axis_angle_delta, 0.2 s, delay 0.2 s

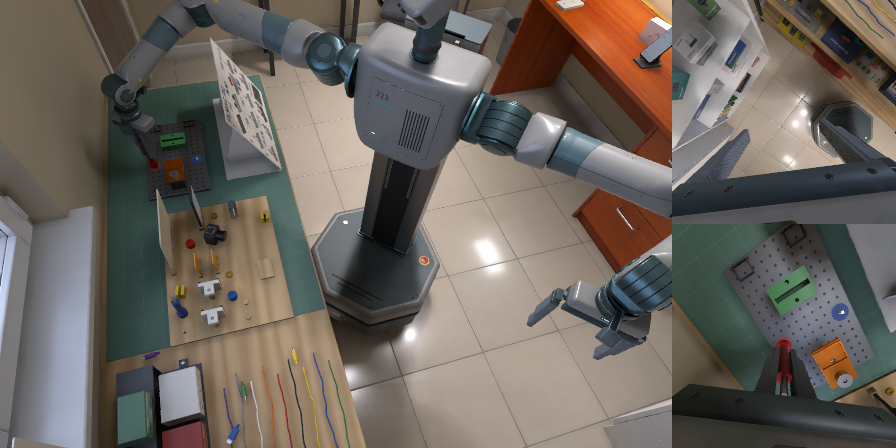R 364 -751 845, 0 0 -100, -9 100 0, 17. L 433 531 1089, 0 0 -100, 0 -100 0, 128. Base. Camera 930 214 1928, -49 -23 -84, -48 87 5

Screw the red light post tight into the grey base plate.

right position: 0.0 0.0 0.0; rotation: 0.00 0.00 1.00 41.7; gripper: 2.8
base: 0.0 0.0 0.0
